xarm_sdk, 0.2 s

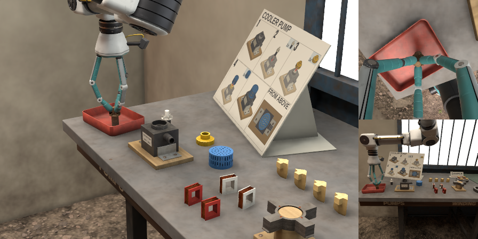R 451 -13 57, 0 0 -100, -89 -46 0, 7, tips 0 -9 199, 8 5 199, -10 5 199. Camera -300 -1288 609, 56 74 -37, 80 -60 0
arm.set_servo_cartesian([450.6, -12.9, 56.6, -179.9, -0.1, -62.4])
arm.set_gripper_position(33)
arm.move_thumb(0.0, -9.4, 198.9)
arm.move_index(7.8, 4.5, 198.9)
arm.move_middle(-9.6, 5.2, 199.0)

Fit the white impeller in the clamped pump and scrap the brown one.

arm.set_servo_cartesian([450.5, -12.9, 56.9, -179.9, 0.0, -62.4])
arm.set_gripper_position(0)
arm.move_thumb(0.0, -8.5, 198.4)
arm.move_index(6.8, 3.5, 198.4)
arm.move_middle(-7.6, 4.7, 198.5)
